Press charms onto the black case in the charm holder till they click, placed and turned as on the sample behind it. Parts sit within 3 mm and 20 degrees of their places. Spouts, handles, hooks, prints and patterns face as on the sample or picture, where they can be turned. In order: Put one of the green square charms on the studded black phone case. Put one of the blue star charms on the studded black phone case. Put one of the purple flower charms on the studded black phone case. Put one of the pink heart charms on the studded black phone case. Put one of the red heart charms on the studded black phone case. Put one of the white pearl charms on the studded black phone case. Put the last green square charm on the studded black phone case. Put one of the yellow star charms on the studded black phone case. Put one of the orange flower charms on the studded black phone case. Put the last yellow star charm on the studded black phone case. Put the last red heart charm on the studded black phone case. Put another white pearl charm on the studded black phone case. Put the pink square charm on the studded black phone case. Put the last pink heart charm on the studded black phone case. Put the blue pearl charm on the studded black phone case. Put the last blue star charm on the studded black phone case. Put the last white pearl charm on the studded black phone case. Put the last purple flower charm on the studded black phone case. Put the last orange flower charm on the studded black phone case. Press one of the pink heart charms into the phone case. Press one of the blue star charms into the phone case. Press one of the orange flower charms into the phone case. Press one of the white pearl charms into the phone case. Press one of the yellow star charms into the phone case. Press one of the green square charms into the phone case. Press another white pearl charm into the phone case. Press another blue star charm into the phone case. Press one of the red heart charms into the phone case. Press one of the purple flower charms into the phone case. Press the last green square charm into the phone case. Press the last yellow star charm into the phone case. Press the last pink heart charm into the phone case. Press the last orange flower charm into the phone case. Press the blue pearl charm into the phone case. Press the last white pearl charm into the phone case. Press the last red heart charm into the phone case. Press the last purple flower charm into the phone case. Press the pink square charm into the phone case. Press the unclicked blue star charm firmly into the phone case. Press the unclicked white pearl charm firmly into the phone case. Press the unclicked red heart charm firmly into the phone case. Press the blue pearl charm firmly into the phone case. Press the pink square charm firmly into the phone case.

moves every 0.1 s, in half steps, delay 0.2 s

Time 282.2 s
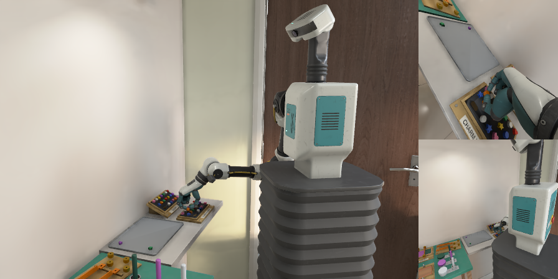C511 R478645588495600499401495484002t518533607i518557608m506543570r490541562l479540556e582599595

R548500565
R541502553500504500500
R530504541
R522506529500504500500
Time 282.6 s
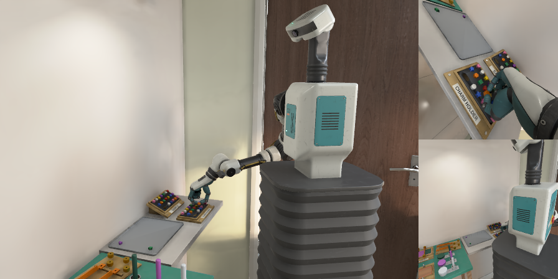C511 R489646604496600499401496486002t518533607i518557608m506543570r490541562l479540556e591582617

R512506519
R507504510
hold
R500500500
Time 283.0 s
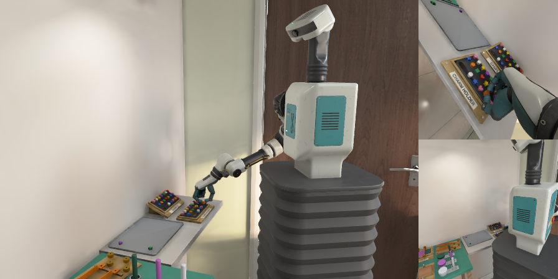C511 R493647610496600499401496489002t518533607i518557608m506543570r490541562l479540556e594573625

R499498498
hold
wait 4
R496498497
hold
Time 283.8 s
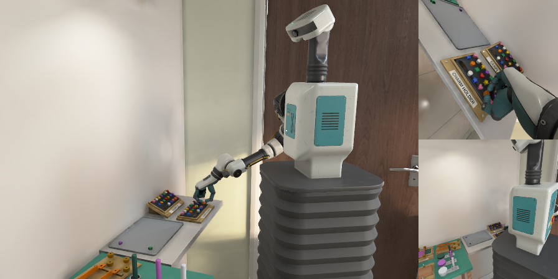C511 R494647610496600499401496489002t518533607i518557608m506543570r490541562l479540556e594572625

hold
hold
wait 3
R499498498500508500500
R499498498500516500500
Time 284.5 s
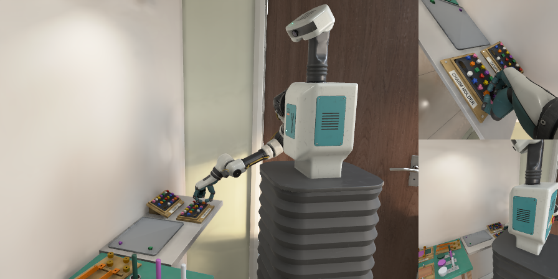C511 R493647610496600499401496489002t518533607i518557608m506543570r490541562l479540556e594573625

R501498497500524500500
R501496497502530499500
R499498498502536499500
R499498498500538500500
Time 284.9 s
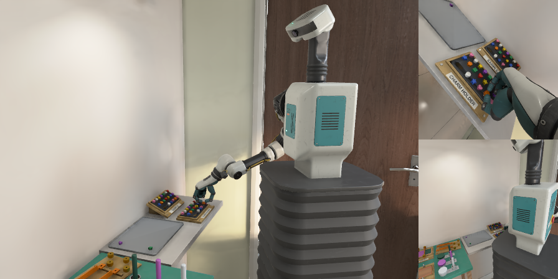C511 R494648610496600500400496501002t518533607i518557608m506543570r490541562l479540556e595575623

R500498500500538500500
R500498500500538500500
R500498500502538499500
R500498500502538499500
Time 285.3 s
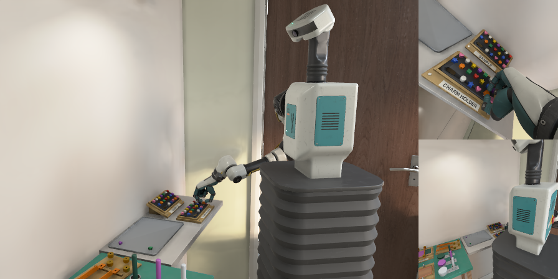C511 R494647610496600501404496528002t518533607i518557608m506543570r490541562l479540556e597583615

R499498498500538500500
R499498498500538500500
R499498498502534499500
R499498498502528499500
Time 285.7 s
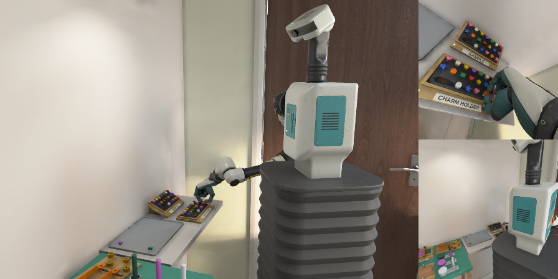C511 R494647611496600502415496553002t518533607i518557608m506543570r490541562l479540556e597591606

R499498498500518500500
R499498498500512500500
R499498498
hold
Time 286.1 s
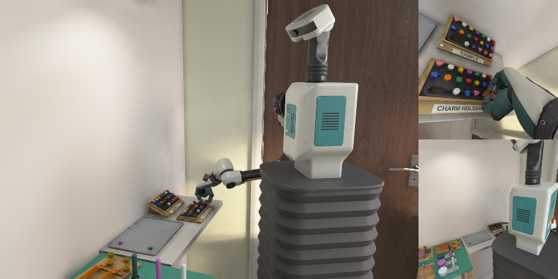C511 R494647611497600503426496567002t518533607i518557608m506543570r490541562l479540556e595596599

hold
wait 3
R499502498500498500500
R498506501500496500500
R498510501501494497500
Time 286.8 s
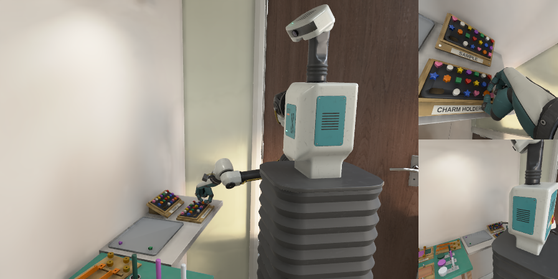C511 R494647611497600503427496568002t518533607i518557608m506543570r490541562l479540556e594596598

R498512501
R499510498500498500500
R499508498
R499506498
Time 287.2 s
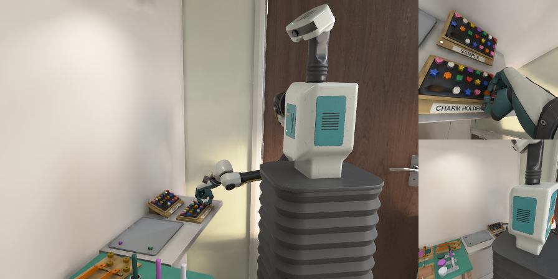C511 R494650611498600503425496566002t518533607i518557608m506543570r490541562l479540556e594596598

hold
hold
Ri500498500
Rt500501500i500499500
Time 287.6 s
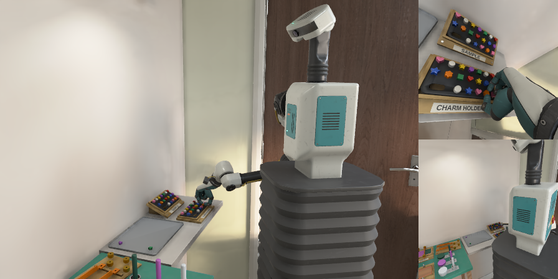C511 R494651611497600503425496566002t518533606i518557608m506543570r490541562l479540556e594596597

Rt500498500i500502500
Rt500496500i500504500
hold
R499500498
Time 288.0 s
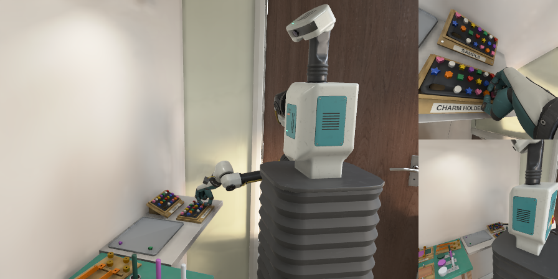C511 R494651611497600503425496566003t518532606i518558608m506543570r490541562l479540556e594596597

Rt500501500i499502500
hold
hold
hold
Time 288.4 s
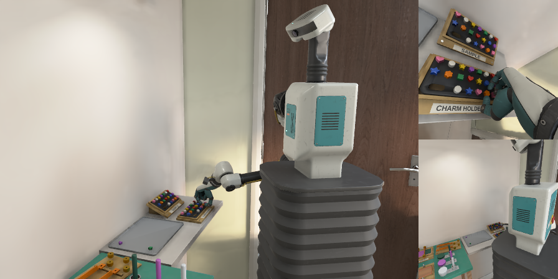C511 R494651611497600503425496566007t518530607i518561608m506543570r490541562l479540556e594597597

hold
hold
hold
hold
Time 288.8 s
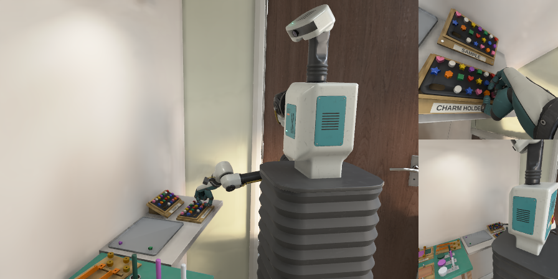C511 R494651611497600503425496566007t518531606i518562607m506543570r490541562l479540556e594597597

Ri500500501
hold
hold
Ri499500501
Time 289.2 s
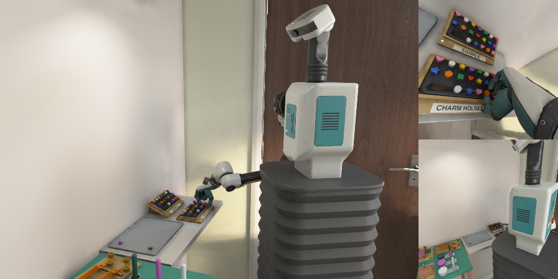C511 R494651611497600503425496566007t518531606i518561608m506543570r490541562l479540556e594597597

hold
hold
hold
R500500496t500505500i501494500m500500505r500500504l500499504
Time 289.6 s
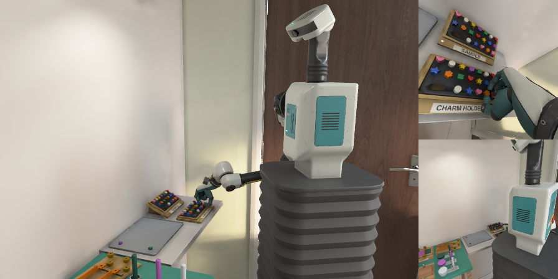C511 R494651611497600503425496566006t518531606i518561609m506543570r490541562l479540556e594597597

R500500496500504500500i501494499
R500500496i501494499
R500500496500506500500t500500499i500498498m500501501
R498500496499508498500t500501498m500501498r500500499l500500498
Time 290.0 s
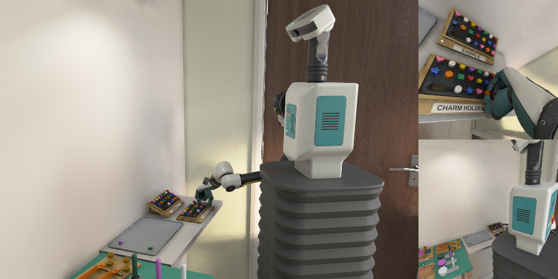C511 R494651611497600503426496567002t518533607i518558609m506543574r490541565l479539559e594597597

R498498496499510498500m500500497r500500497
R499498498500508500500m500500497l500500497
Rt500501500m500500497r500500497
R499498498500502500500
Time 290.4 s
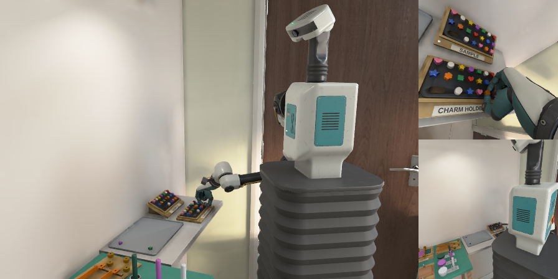C511 R494651610498600503429496571003t517533606i518558608m506544572r490541564l479539558e593598595

hold
hold
hold
R499496498i500499500
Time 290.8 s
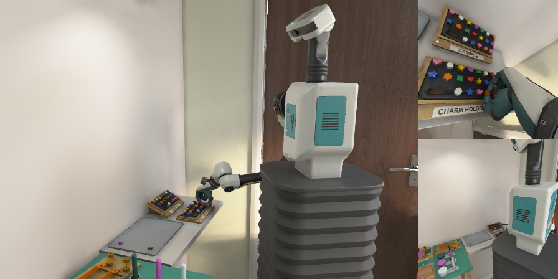C511 R494651611498600503430496572002t518533606i518558608m506544570r491541562l479539556e593598594

R499494498t500499500i500501500
R499490498t500496501i500503500
R499482498t500494501i499506499
R497476499t500496500i499507500m500500502r500500502l500500501
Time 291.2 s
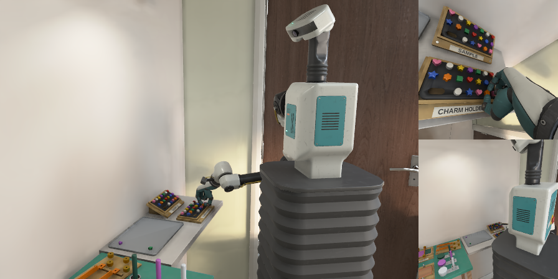C511 R494651611498600503430496572003t518533606i518558608m506544570r491541562l479539556e593598594

R494472501500494500500l500500502
R488472507500486500500m500500502
R480472517500478500500m500500503r500500502l500500502
R473476526500472500500
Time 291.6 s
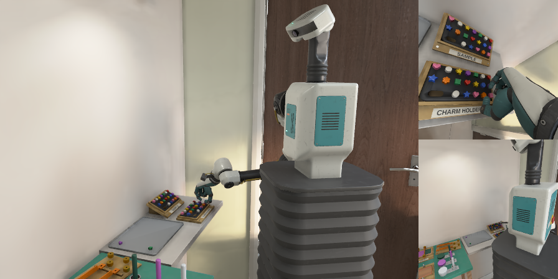C511 R493646611497600503428496570011t518528607i517565608m506544571r491540564l478539558e593597597

R468480530500468500500r499500502
R467486528500466500500
R473492521500470500500
R482496514500474500500
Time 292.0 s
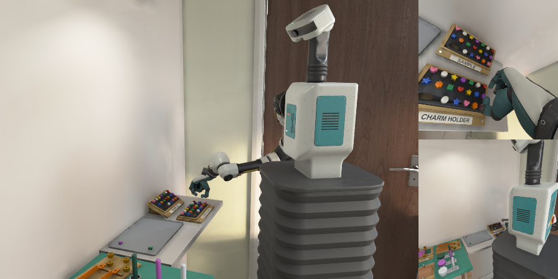C511 R488642617497600502416496554012t518528607i517566608m506544574r490540565l478539559e591589610

R490496507500482500500
R495496503501490502500
R497496499501496502500
R499498498
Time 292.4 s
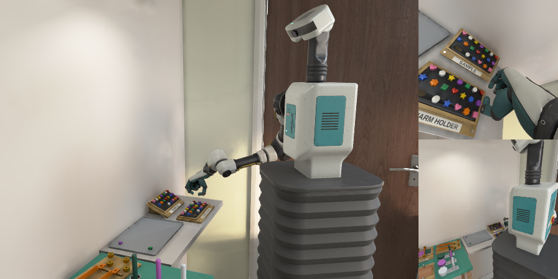C511 R484641620497600502408496539012t518528607i517566608m506544574r490540566l478539559e588582618

hold
hold
Rt504502501i500503501m500500501
Rt525515502i498519508m499500514r500499507l501500501
Rt542532495i500544509m497529546r499507532l500500516
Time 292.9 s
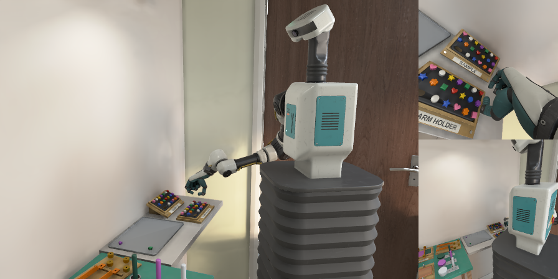C511 R484642620496600502408496538012t518528607i517566608m506544574r490540566l478539559e588581619

Rt544549482i503567492m497582545r495547553l492523541
Rt523556470i507556483m499602516r493592534l481563538
Rt500548470i509533481m501579487r494593504l481582509
Rt489530479i508512489l486562486
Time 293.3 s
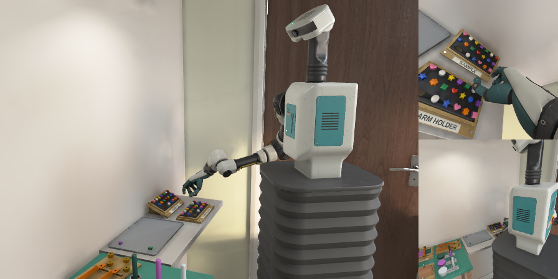C511 R484642620496600502408496538028t565564600i518622613m503592627r487561612l477547590e588581619

Rt490512491i503500500m500508494r500519487l496526484
Rt496494505i495478518m499479513r500498501l500504496
Rt494478513i491445530m499431515r502456517l503479513
Rt484464514i492419523m501403482r505413498l512439511
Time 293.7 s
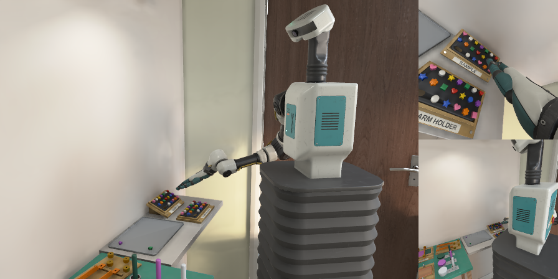C511 R484642620496600502408496538026t559603574i526641600m504647608r483639604l459620588e588581619

Rt471456504i498426508m503422455r507411462l517422482
Rt470462494i501456498m502463454r506446446l514443460
Rt479475496i501483497l509477461
Rt490490497i500495499m500499492
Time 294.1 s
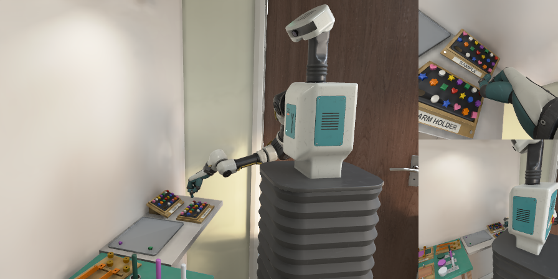C511 R484642620496600502408496538000t538563587i517558627m505546589r489545591l471547589e588581619

Rt496498497i500498499
Rt499500500i499502500
Rt498497516i498516503
Rt495480537i497538504
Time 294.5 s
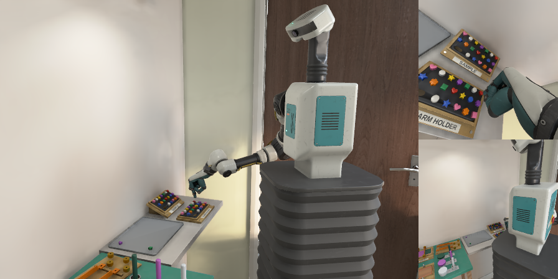C511 R484642620496600502408496538000t523545583i518549625m506544575r490540567l477538560e588581619

Rt494457540i497550500l501501499
Rt494446524i499544496
Rt497460506
Rt499480498i501511497l501500500
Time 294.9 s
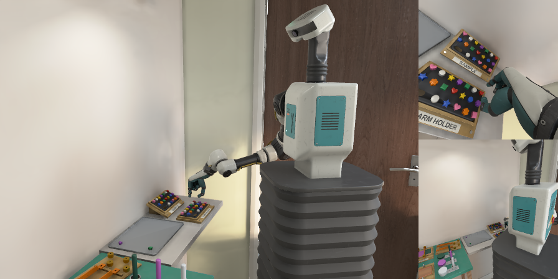C511 R484642620496600502408496538032t517518623i514588628m506544574r490540567l478539560e588581619

hold
hold
R501498497500494500500t500510501i500494501
R501498497500486500500t500511501i500489501
R503498496500478500500t500513500i500487501
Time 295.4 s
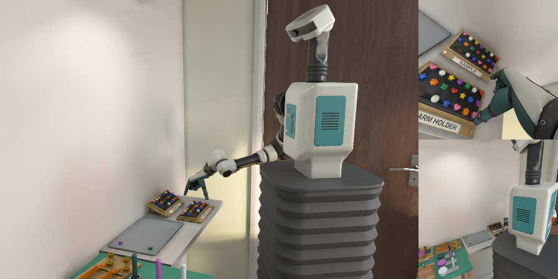C511 R484642620496600502408496538071t515488623i515605624m506544574r490540566l479539560e588581619

R503496496502470499500t500510496i500487493
R504496495500466500500t500511490i500487487
R506498495500466500500t501513483i501488483
R506498495500466500500t500509486i501490488
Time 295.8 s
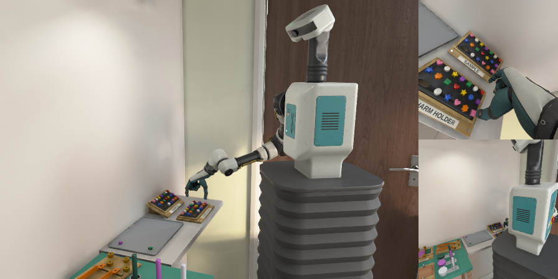C511 R485642620496600501403496524049t515503624i515590624m506544574r490540566l479539560e589576623

R506498495500464500500t500511491i501490495
R506496495500464500500t500511497i501490499
R508496494500464500500t501510499i501490500
R508498494500466500500t502509500i501495500
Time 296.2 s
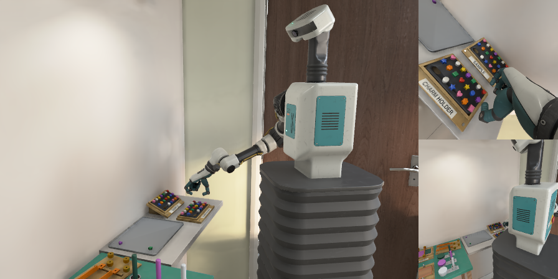C511 R486642619496600500400496499028t516516607i516575608m506544574r490540566l479539560e588567630

R506498495500466500500t500501500i500499500
R504500495499466498500t499496499i500499499m500500498r500500498l500500499
R504502495499464498500t500499500i500498500m501500500r500500499l501500500
R503504496500468500500t501502500l500500501
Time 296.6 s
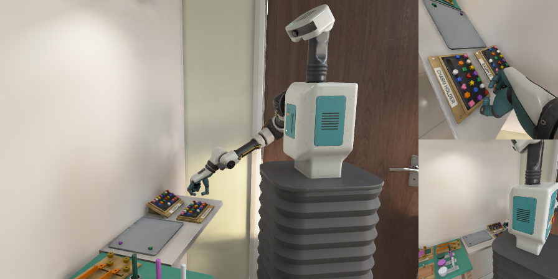C511 R488642618496600499403496474012t517528607i517567608m506544574r490540566l479539560e584559634

R503504496500474500500m500500501r500500501l500500501
R502502495500482500500t500500499
R502500495500488500500t500501499i501498499m500500499r500500499l500500498
Rt500502500i500499500m500500501r499500500l500500499
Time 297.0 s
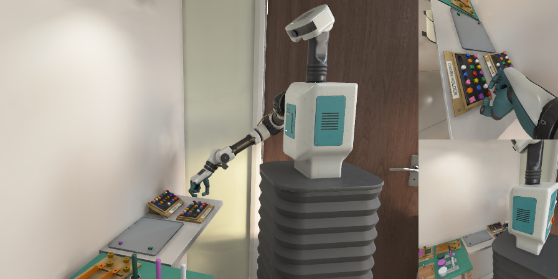C511 R488643618496600498411496454012t517527607i517565608m507544574r490540566l479539560e580556636

Rt500501500i500498499m500500499r500500499
Rt500501500m500500498r500500498l500500499
Rt500501500i500501500m500500501r500500501l500500501
Rm500500501r500500501
hold
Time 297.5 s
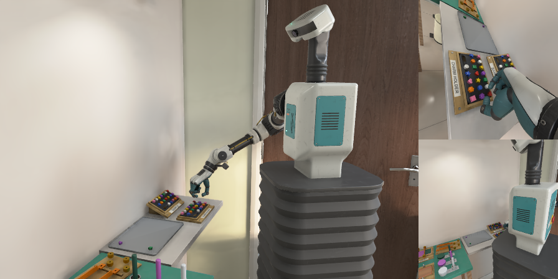C511 R488644618496600498414496449010t517528606i518563607m506544573r490540564l478539558e579556636

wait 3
R499502498502502499500
R499506498502504499500
R499510498500506500500
R500512500
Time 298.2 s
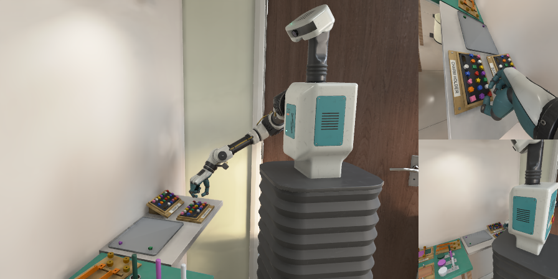C511 R488644618497600498414496449010t517529606i518565607m506544574r490540566l478539560e580557636

R499514498
R499514498
R501514497
R501512497
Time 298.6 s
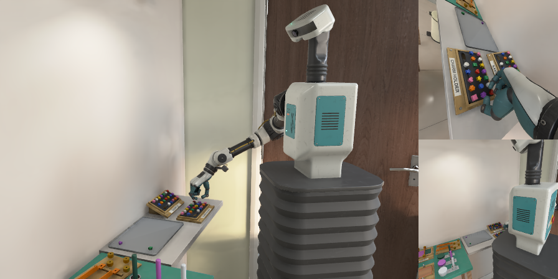C511 R488647618497600498413496452010t517529606i518565607m506544574r490540566l478539560e581562633

R501510497
R500508496
hold
R499500498
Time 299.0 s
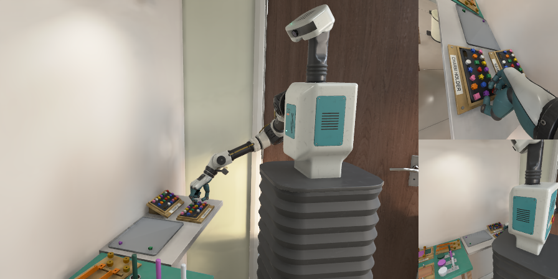C511 R488650618497600498413496452010t517529606i518565607m506544574r490540566l478539560e582567631

hold
hold
Rt500505500i500496500
hold
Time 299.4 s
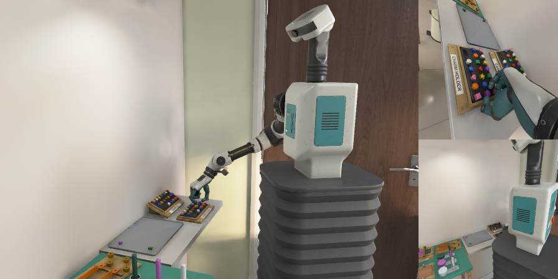C511 R488651618496600498413496452010t517529606i518565607m506544574r490540566l478539560e582568630

Ri500495500
Ri500496500
Rt500497500i500495500
Rt500496500i500495500
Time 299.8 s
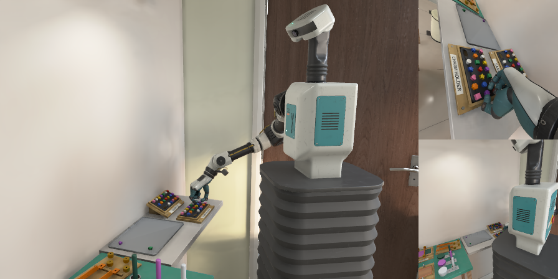C511 R488651618496600498413496452004t517533606i518561607m506544574r490540566l478539560e582568630

Rt500499500i500499500l501500499
Ri500500499m500500498r500500498l501500498
Rt500503499i500500499m500500497r500500497l501500497
Rm500500497
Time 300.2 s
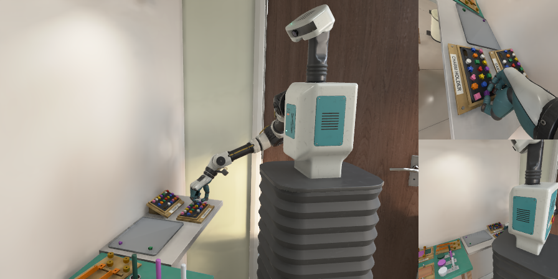C511 R488651618496600498413496452004t517531606i518557608m506543574r490540566l478539560e582568630

Ri500499500m500500497r500501498l500501498
Ri500498500r500501498
hold
hold
